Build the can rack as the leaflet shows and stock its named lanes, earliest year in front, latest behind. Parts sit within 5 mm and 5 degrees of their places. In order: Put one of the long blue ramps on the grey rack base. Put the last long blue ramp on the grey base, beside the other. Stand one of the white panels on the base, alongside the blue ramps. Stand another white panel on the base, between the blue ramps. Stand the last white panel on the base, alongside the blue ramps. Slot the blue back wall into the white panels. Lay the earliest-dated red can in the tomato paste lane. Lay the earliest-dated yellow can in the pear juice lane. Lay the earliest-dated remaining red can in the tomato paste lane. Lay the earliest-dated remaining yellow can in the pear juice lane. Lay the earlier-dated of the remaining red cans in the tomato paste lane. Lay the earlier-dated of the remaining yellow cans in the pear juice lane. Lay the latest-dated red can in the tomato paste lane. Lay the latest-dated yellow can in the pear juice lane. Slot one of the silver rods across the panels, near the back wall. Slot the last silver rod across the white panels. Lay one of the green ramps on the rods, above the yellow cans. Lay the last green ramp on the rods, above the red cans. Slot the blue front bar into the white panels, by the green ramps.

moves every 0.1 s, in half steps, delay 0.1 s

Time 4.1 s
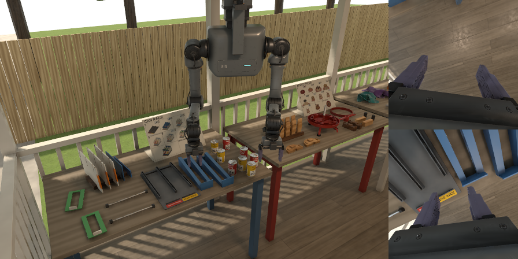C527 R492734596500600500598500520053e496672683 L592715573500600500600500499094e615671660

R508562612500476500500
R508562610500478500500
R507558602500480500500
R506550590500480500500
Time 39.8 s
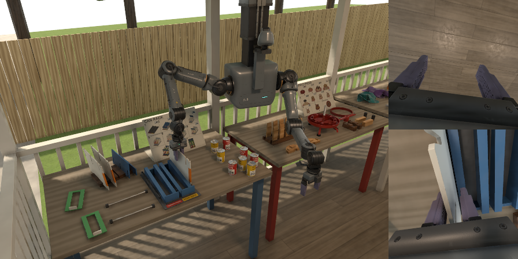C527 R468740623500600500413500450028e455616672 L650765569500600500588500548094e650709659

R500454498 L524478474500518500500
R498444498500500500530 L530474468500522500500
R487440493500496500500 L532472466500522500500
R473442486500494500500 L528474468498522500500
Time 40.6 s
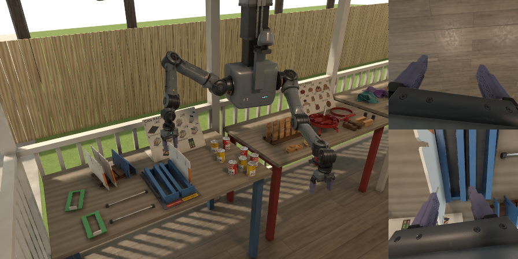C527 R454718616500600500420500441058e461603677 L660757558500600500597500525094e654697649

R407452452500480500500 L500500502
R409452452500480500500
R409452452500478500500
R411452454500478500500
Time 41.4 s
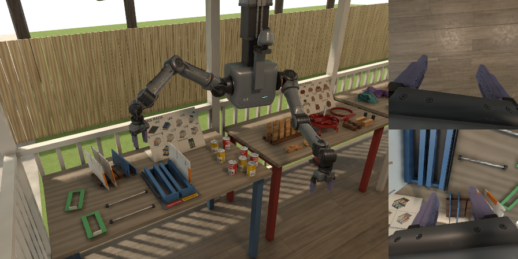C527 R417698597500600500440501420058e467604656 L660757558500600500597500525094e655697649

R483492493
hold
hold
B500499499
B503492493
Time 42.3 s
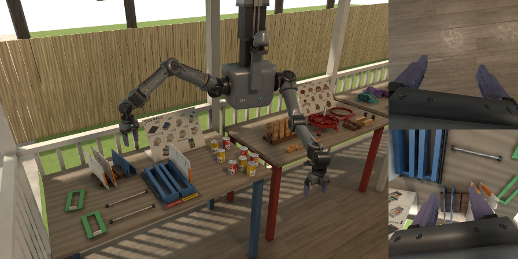C527 R401697601500600501438501422058e458606654 L645757550500600500598500519094e644697640

B519447450
B518450453
B515458460
B512469470
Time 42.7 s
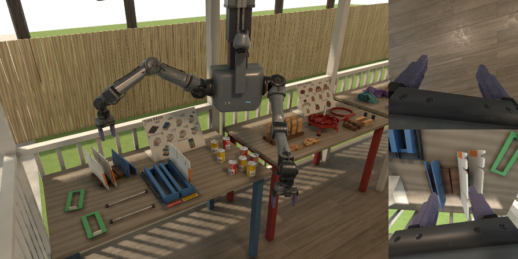C527 R364696617500600500427500432058e429606661 L597756530500600500600500504094e611696620

R506504504500500500500 B507483483
R506506502
hold
hold
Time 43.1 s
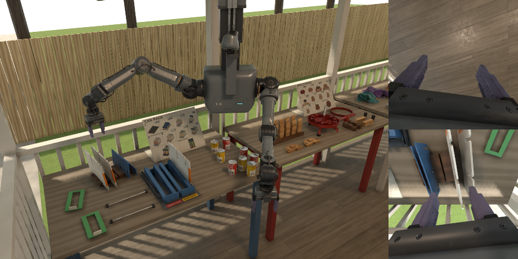C527 R350696625500600500423500437058e418606666 L578756524500600500600500498094e597696613

hold
L494500498
hold
hold
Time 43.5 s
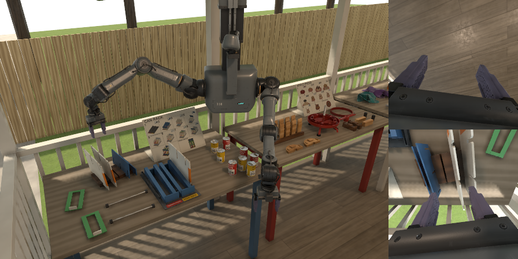C527 R351696625500600500423500437058e419606666 L579757525500600500600500498094e598696614

hold
hold
R500502500 L500504500
R500514500e500514500 L500514500e500514500
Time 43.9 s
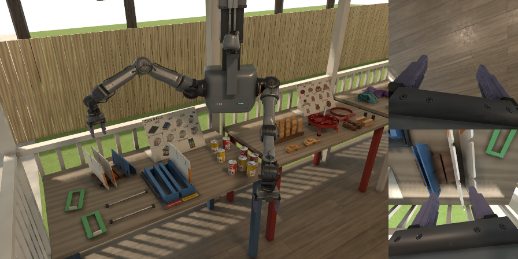C527 R351696625500600500423500437058e419606666 L579757525500600500600500498094e598696613

R500530500e500530500 L500528500e500532500
R500544502e500542500 L500542502e500542500
R500550500e498546500 L500552500e500540500
R500548500e498546500 L500550500e500540500
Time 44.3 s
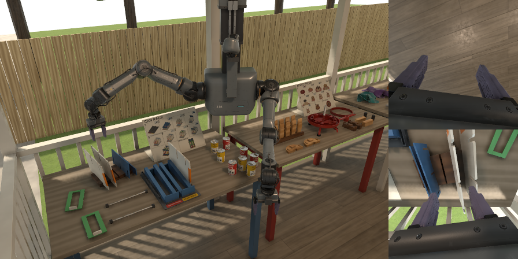C527 R351703625500600500423500437058e419612666 L579763525500600500600500498094e598702613

R500544500e500542500 L500542500e500540500
R500540500e500540500 L500540500e500540500
R500540500e500540500 L500540500e500540500
R500538500e500538500 L500538500e500540500
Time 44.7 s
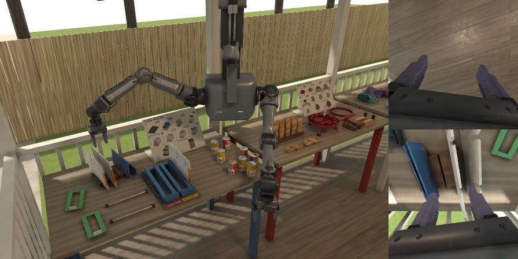C527 R351713625500600500423500437058e418622666 L579773525500600500600500498094e598711613

R500536500e500538500 L500538500e500540500
R500528500e502536500 L500530500e500540500
R500516498e504524500 L500516500e500530500
hold
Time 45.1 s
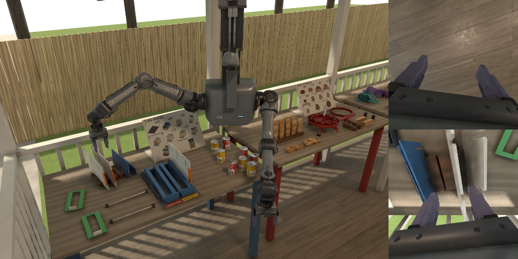C527 R351721625500600500423500437058e418630666 L579781525500600500600500498094e598720613

hold
hold
R500502502
hold
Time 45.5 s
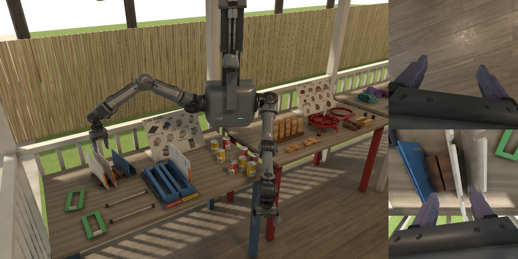C527 R351721625500600500423500437058e419631666 L579781525500600500600500498094e598721613

R500514500
R500530500
R500542502
R498548500
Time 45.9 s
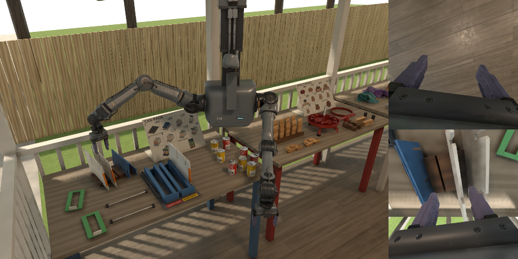C527 R351725625500600500423500437058e418633666 L579782525500600500600500498094e598721613

R500552500
R500550500
R500544500
R498534500
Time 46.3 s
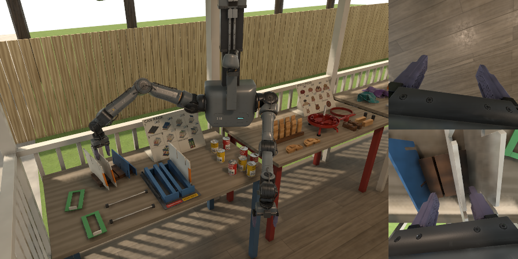C527 R351736625500600500423500437058e415638665 L579782525500600500600500498094e598721613

R500520500
hold
R500502500
R500500500500500500460
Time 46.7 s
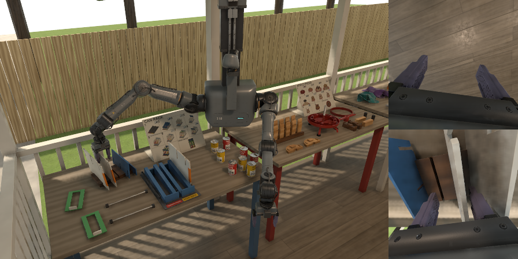C527 R351740625500600500423500437058e414640665 L579782525500600500600500498094e598721613

R500500500500500500460
R500502500500500500460
R500502500500500500460
R500502500500500500461
hold
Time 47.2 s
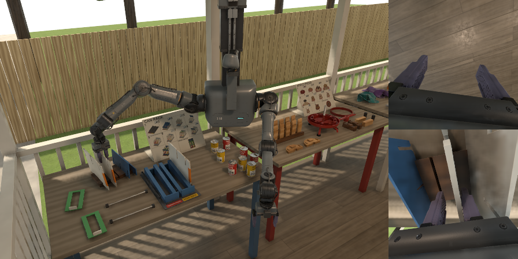C527 R351741625500600500423500437024e414641665 L579782525500600500600500498094e598721613

hold
hold
hold
hold
